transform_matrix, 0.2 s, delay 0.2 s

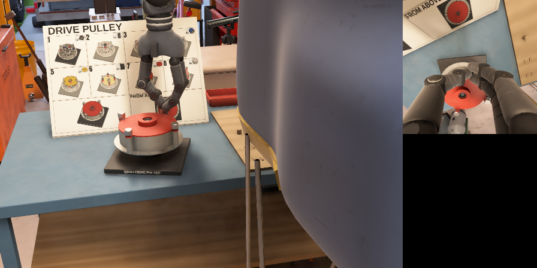R 652 174 118, -1 0 -100, -54 -84 0, 0, tips 0 -7 174, 15 4 176, -15 11 178. Camera -428 410 534, 87 -26 -42, -30 -95 -2
matrix: 0.843 -0.538 -0.007 0.652 -0.538 -0.843 -0.001 0.174 -0.006 0.005 -1.000 0.118; gripper: 0.000; thumb: 0.000 -0.007 0.174; index: 0.015 0.004 0.176; middle: -0.015 0.011 0.178

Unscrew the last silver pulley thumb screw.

matrix: 0.958 0.286 0.003 0.654 0.286 -0.958 -0.003 0.177 0.002 0.003 -1.000 0.117; thumb: 0.000 0.003 0.169; index: 0.015 -0.001 0.173; middle: -0.015 -0.002 0.172
